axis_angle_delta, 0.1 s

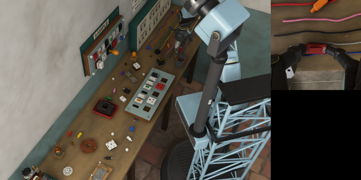R 701 -1 832, 0 1 -100, 66 -75 0, 41, tips 0 -33 175, 30 115 165, 0 31 177, -30 118 163. Camera -799 734 2347, 61 -17 -77, -26 -97 1

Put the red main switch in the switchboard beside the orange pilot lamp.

position: -0.2 0.2 1.3; rotation: 0.00 0.01 1.00 1.0; gripper: 2.7; thumb: 0.0 2.2 -0.8; index: 0.0 -0.5 0.4; middle: 0.0 -3.5 -1.4; ring: 0.0 -0.8 0.6
